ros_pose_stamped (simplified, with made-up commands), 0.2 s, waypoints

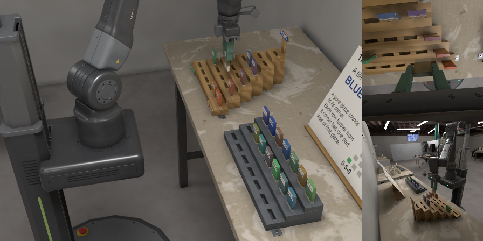R 514 214 989, 0 -1 -100, 0 -100 1, 35. Base. Camera 88 -1206 1802, 14 79 -59, 98 -20 -3
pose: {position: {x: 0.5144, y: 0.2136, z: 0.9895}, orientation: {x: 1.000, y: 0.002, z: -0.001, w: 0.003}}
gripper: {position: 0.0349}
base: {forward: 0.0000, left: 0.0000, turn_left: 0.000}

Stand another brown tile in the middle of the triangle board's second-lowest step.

pose: {position: {x: 0.5142, y: 0.2580, z: 0.9690}, orientation: {x: 1.000, y: 0.002, z: -0.001, w: 0.000}}
gripper: {position: 0.0252}
base: {forward: 0.0000, left: 0.0001, turn_left: 0.000}
